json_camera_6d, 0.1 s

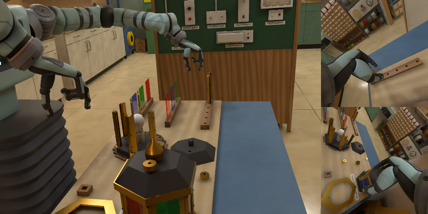R -181 2 610, 8 93 35, 91 -21 35, 40, tips 13 3 104, 13 75 105, 5 37 62. L 132 -152 1196, 7 98 17, -100 7 2, 15, tips 13 -20 105, 13 -59 106, 6 -36 62. Base. Camera 491, -8 -93 -35
{"right": {"position": [-0.181, 0.002, 0.610], "rotation": [-0.405, -0.292, 0.867, 0.911, -0.212, 0.354], "gripper": 0.040, "thumb": [0.013, 0.003, 0.104], "index": [0.013, 0.075, 0.105], "middle": [0.005, 0.037, 0.062]}, "left": {"position": [0.132, -0.152, 1.196], "rotation": [-0.011, 0.173, -0.985, -0.997, 0.067, 0.022], "gripper": 0.015, "thumb": [0.013, -0.020, 0.105], "index": [0.013, -0.059, 0.106], "middle": [0.006, -0.036, 0.062]}, "base": [0.000, 0.000, 0.000]}

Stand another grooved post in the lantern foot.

{"right": {"position": [-0.181, 0.002, 0.610], "rotation": [-0.405, -0.293, 0.866, 0.911, -0.212, 0.354], "gripper": 0.040, "thumb": [0.013, 0.003, 0.105], "index": [0.013, 0.075, 0.105], "middle": [0.005, 0.037, 0.062]}, "left": {"position": [0.164, -0.152, 1.222], "rotation": [0.139, 0.137, -0.981, -0.984, 0.127, -0.122], "gripper": 0.015, "thumb": [0.013, -0.020, 0.105], "index": [0.013, -0.058, 0.106], "middle": [0.006, -0.036, 0.062]}, "base": [0.000, 0.000, 0.000]}
